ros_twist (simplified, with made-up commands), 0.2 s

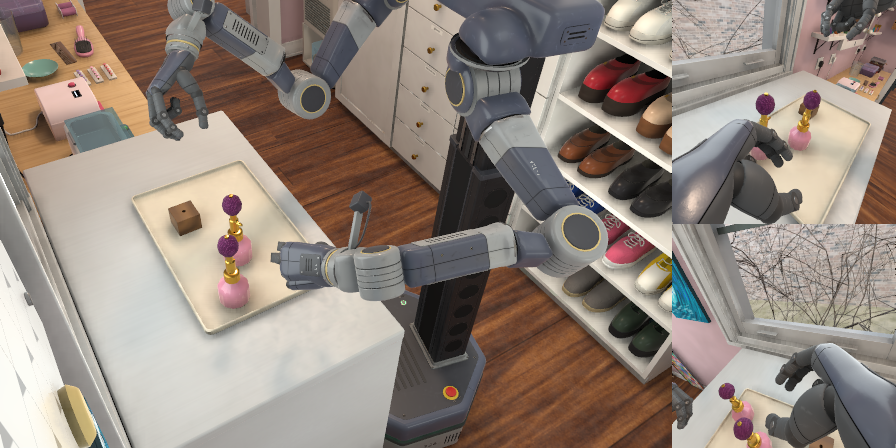R 559 47 277, -25 66 -71, 94 35 0, 36, tips 15 22 124, 23 72 125, 6 72 125, -10 40 66, -22 39 60. L 413 278 138, -24 -67 -70, -94 34 0, 35, tips 15 -22 124, 23 -72 126, 6 -72 125, -10 -40 66, -21 -39 59. Base. Camera 623 983 936, -25 -67 -70, -95 32 3

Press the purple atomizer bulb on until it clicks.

right_twist: {linear: {x: -0.004, y: 0.012, z: -0.024}, angular: {x: 0.02, y: 0.01, z: -0.01}}
right_gripper: {position: 0.036}
right_thumb: {thumb_x: 0.000, thumb_y: 0.000, thumb_z: 0.000}
right_index: {index_x: 0.000, index_y: 0.000, index_z: 0.000}
right_middle: {middle_x: 0.000, middle_y: 0.000, middle_z: 0.000}
right_ring: {ring_x: 0.000, ring_y: 0.000, ring_z: 0.000}
right_little: {little_x: 0.000, little_y: 0.000, little_z: 0.000}
left_twist: {linear: {x: 0.000, y: 0.000, z: 0.000}, angular: {x: 0.00, y: 0.00, z: 0.00}}
left_gripper: {position: 0.035}
left_thumb: {thumb_x: 0.000, thumb_y: 0.000, thumb_z: 0.000}
left_index: {index_x: 0.000, index_y: 0.000, index_z: 0.000}
left_middle: {middle_x: 0.000, middle_y: 0.000, middle_z: 0.000}
left_ring: {ring_x: 0.000, ring_y: 0.000, ring_z: 0.000}
left_little: {little_x: 0.000, little_y: 0.000, little_z: 0.000}
cmd_vel: {linear: {x: 0.000, y: 0.000}, angular: {z: 0.00}}
